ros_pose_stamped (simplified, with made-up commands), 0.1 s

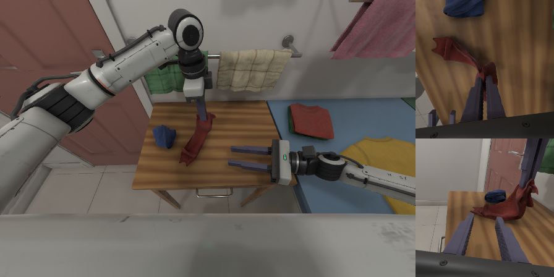R 355 -86 905, 25 93 -26, 96 -27 0, 43. L 490 15 957, 0 -12 -99, 100 -4 1, 7. Base. Head 0 56. Camera 141 0 1328, 56 0 -83, 0 -100 0
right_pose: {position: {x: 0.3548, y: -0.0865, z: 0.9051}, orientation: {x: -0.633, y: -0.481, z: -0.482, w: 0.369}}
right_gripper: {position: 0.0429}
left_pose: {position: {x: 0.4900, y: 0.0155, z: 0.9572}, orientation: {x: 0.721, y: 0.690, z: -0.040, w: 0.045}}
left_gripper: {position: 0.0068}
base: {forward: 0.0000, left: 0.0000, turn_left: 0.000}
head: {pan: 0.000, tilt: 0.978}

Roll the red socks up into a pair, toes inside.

right_pose: {position: {x: 0.3551, y: -0.0865, z: 0.9053}, orientation: {x: -0.633, y: -0.481, z: -0.482, w: 0.369}}
left_pose: {position: {x: 0.4682, y: 0.0282, z: 0.9861}, orientation: {x: 0.731, y: 0.676, z: -0.068, w: 0.060}}
left_gripper: {position: 0.0055}
base: {forward: -0.0002, left: -0.0001, turn_left: 0.000}
head: {pan: -0.001, tilt: 0.975}
